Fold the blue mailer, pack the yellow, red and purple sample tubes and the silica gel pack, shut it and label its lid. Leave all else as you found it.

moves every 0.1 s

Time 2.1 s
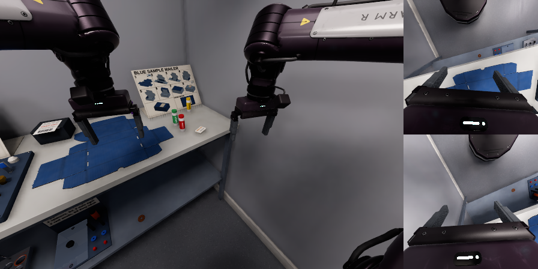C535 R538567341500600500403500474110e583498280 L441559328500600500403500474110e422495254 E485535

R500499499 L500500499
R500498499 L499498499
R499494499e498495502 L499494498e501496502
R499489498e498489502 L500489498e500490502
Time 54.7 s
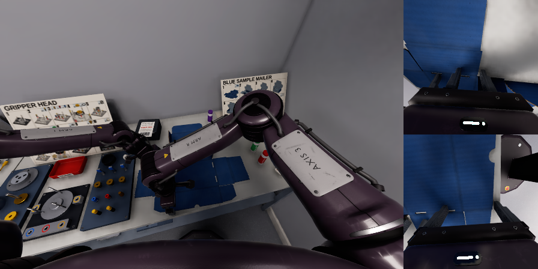C549 R467657295500600503515503401110e531550306 L455656330538593501487505599045e385550284 E500549

R500501509 L502503490
R500501508 L501504492
R500498508 L501504493e497507498
R500491508
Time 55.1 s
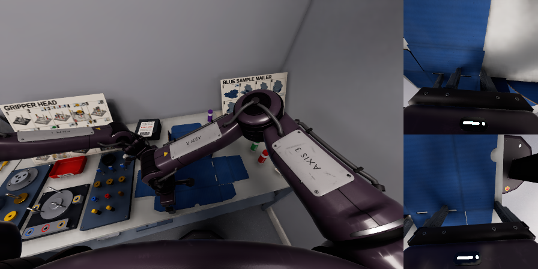C549 R467656296500600502516502401110e530550306 L455656330538593502487503599046e384551283 E500549

R500484508503501501500
R499478510505501501500
R499476512505501501500 L501504493e500507500
R498475515505501501500 L501504494e500507501
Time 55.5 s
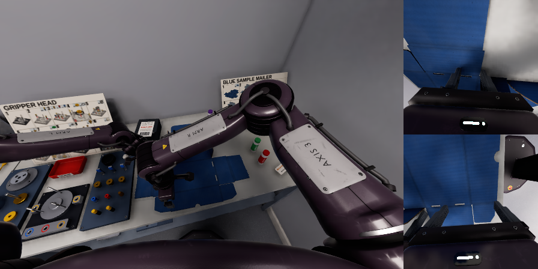C549 R467647300499600507516507401110e532545306 L455656329538593501487504599046e384552282 E500549

R500484503504500501500 L500504498e502502503
R503499488506500501500 L500504500
R504511480508500501500 L500504501
R503515484507500501500
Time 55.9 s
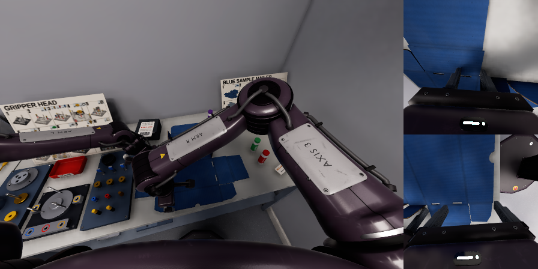C549 R468648296498599516516516403110e531544306 L455656329538593500487505599046e384552283 E500549

R501514492506500501500e493514499
R500511498505500501500e496515500
R501507500505500501500e499509500
R502503500
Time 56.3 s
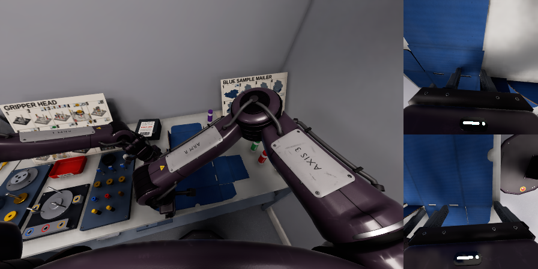C549 R468652295496597524515524404110e529548305 L455656330538593500487505599046e384552283 E500549

R501501499
hold
hold
R503509501489499498500 L500502502500498500500
R505516502480498497500 L501501504
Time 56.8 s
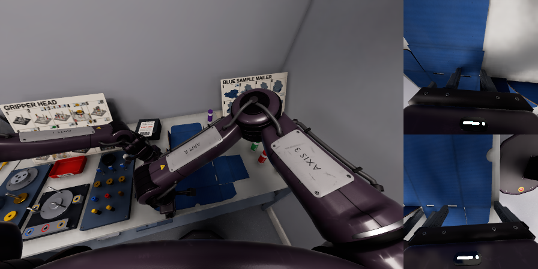C549 R468654295498598517516517403110e530550306 L455656330538592500486505599046e385552283 E500549

R504511504485499498500 L501501503500498501500
R503505504 L502502499
R502502506 L502502494
R501501508 L503503491
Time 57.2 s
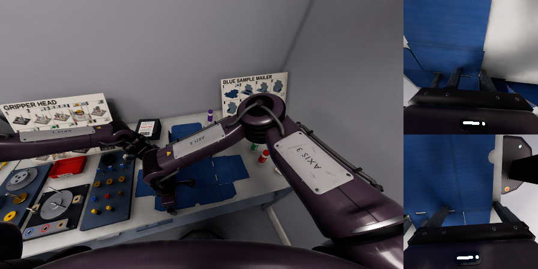C549 R468656295499600503517503402110e533553307 L455656330537593501485505599045e384552283 E500549

R501501509 L502503491
R500499508 L502504491
R500494508 L502504491499501500500
R500486509503501501500
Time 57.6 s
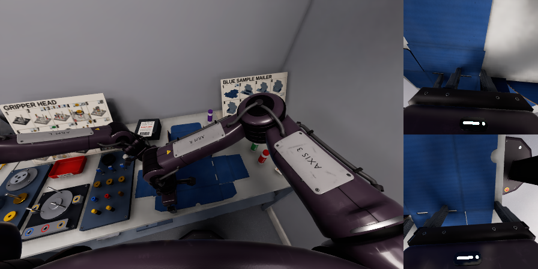C549 R468656296500600502518502402110e533552307 L455656329537593503484503599046e384553282 E500549

R499480510505501501500 L502504492
R499477512505501501500
R498476515505501501500 L502504493
R498479514506501501500 L502504494
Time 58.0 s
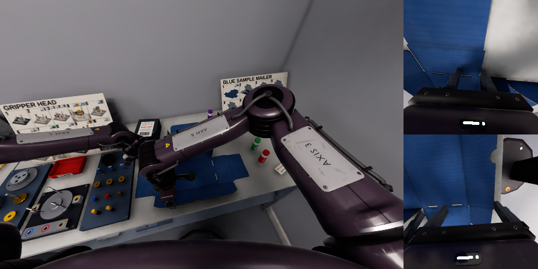C549 R468647299499600505518505402110e535547307 L455656330537593503484503599046e384553282 E500549

R500493500508501502500e499491499 L502504496
R503508485509501502500e493500498 L501504497
R503514484508501502500e489505497
R503514489507500502500e492507498
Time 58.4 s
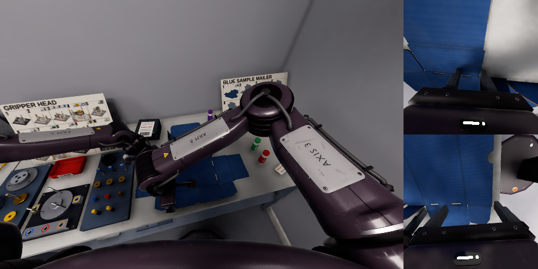C549 R469649296497599516517516403110e532546306 L455656329538593501485505599046e384553282 E500549

R502511496506500501500
R501508499505500501500
R500504500504500501500
hold
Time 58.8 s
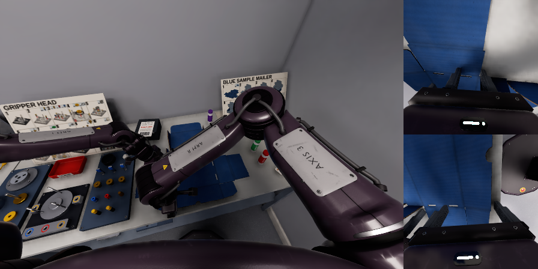C549 R469652295495597524517524404110e530548305 L455656330538593501485505599046e384553282 E500549

hold
R501500500
hold
hold
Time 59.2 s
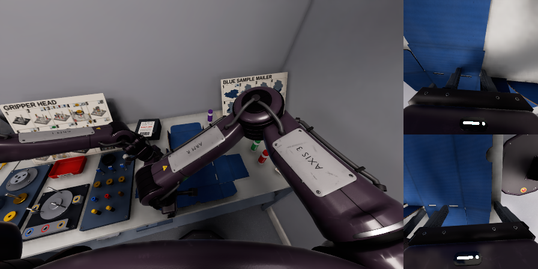C549 R469652295495597524517524404110e530548305 L455656330538593501485505599046e384553282 E500549

R502500504500499500500 L501503498500499500500
R502499509 L501503499
R501491509501499500500
R500482507
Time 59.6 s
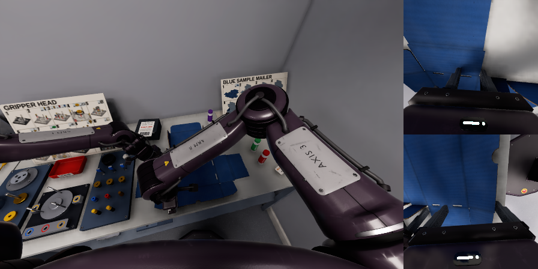C549 R469650298495597524518525405110e531547306 L455656330538593501484505599046e384553282 E500549

R499476512503500503500
R498475516503501507480
R499478517501501513500
R499484517499500517460e545494508 L501504498
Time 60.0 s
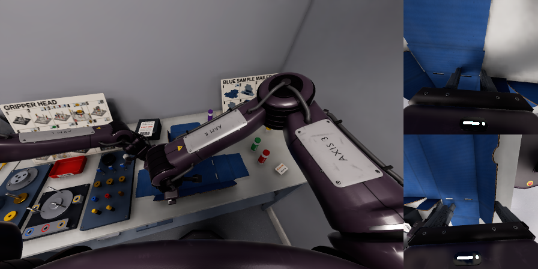C549 R468641304482595526514528405102e541542308 L455656330538592501484505599046e384553283 E500549

R500491516498500518500
R499496515499501518460
R498501515501502518469
R498505515503503518464
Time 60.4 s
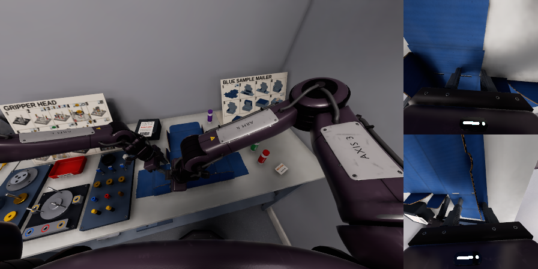C549 R467640310458587525505530405045e560546310 L455656330538592502484505599046e384553282 E500549

R498509513505503515500
R499512511505503511500
R499514510504503506500
R499513510503502502500
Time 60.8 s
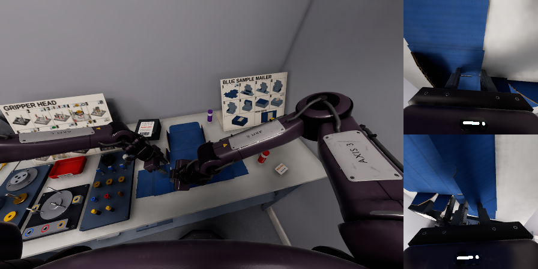C549 R466645315448579532497536407030e568553309 L455656330538593502484505599046e384553282 E500549

R499509506
R500505504e496499501
R500494498498499496500
R501481490495497493500
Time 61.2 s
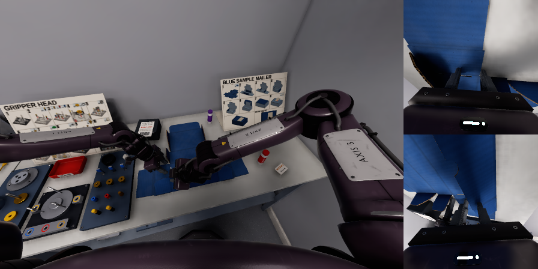C549 R466643314450581529500533406030e568552309 L455656330538592502484505599046e384553283 E500549

R502471483493496490500
R508470479492495488520 L499500496
R527480483491495491500e514477495 L494480492
R548491487491495495500 L490457487500500501514
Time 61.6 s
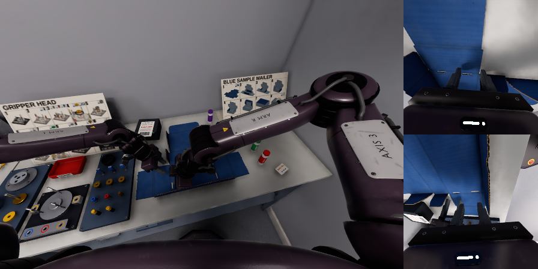C549 R475633307460590515510521403037e569542307 L454650328538593501484505599045e383551279 E500549

R559495489492495498500 L493449475
R560497489492495499500 L499456461e483488467
R554502490493496499500 L503469451497501503500
R545507492494497498500e538501479 L506482445493501505500
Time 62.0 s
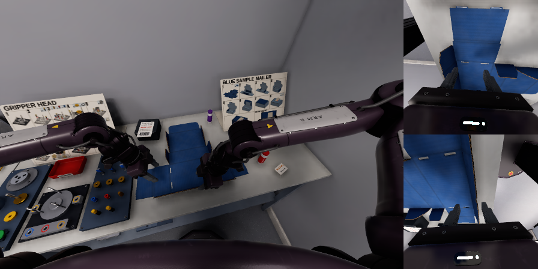C549 R498633304461592503517510402050e592541299 L452634311535594499484507598060e374547266 E500549

R526507495496498498500e520500488 L509493443491502506500
R509503499498499499500e505500497 L512500442489503507500
L513502443489503508500
L511503447490502508500
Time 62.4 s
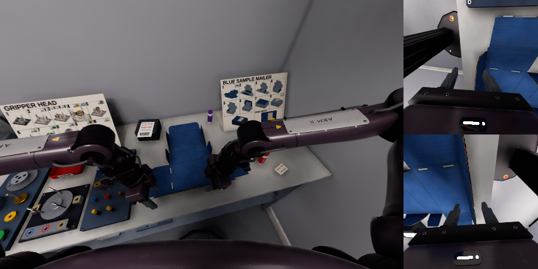C549 R503635303462593499518507402050e598541296 L457634286524596484486520597060e376546268 E500549

L507501465493502505500
L504500485497501502500
L501500496
R500499499
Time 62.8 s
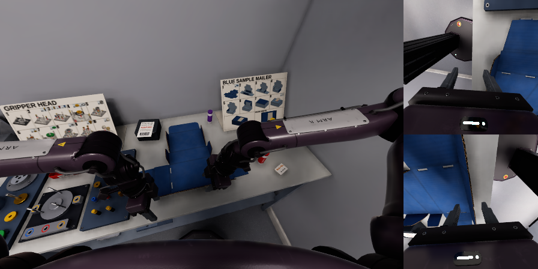C549 R503635303462593499518507402050e597541296 L458634280521596479486524596060e377545272 E500549

hold
hold
R499509501500497501500 L504508497500498500500
R498520502501495501500 L506518495500496500500
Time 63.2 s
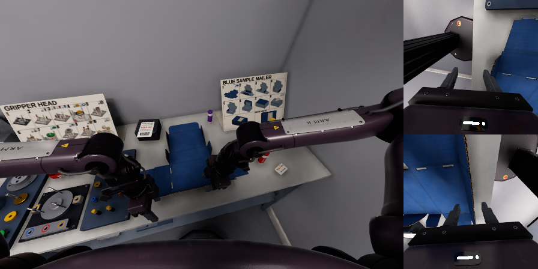C549 R502638304462592498521507403050e597542296 L459637279521596479484524596060e378546273 E500549

R497527502 L504524496500497500500
R496530500 L501525499e505507509
R494531498500500500500e487518509 L500516499
R495528498500500500460e488514508
